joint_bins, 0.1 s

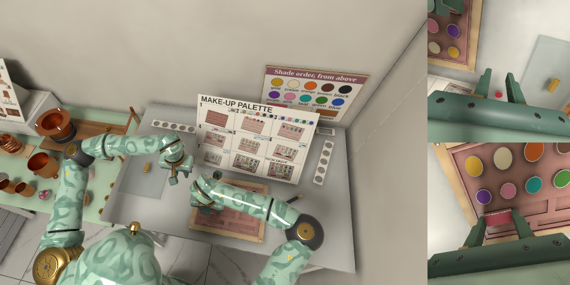R joints 120 24 -99 114 -109 99 -131, 463 -57 31, -1 0 -100, 17 -99 0, 51. L joints 119 26 -91 98 -115 113 -135, 538 83 83, 0 0 -100, -16 99 0, 29. Torso joints 208. Base. Camera 240 -207 935, 47 22 -86, 35 -93 -5

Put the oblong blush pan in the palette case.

128 128 128 128 128 128 128 98 128 128 128 128 128 128 128 68 128 128 128 128
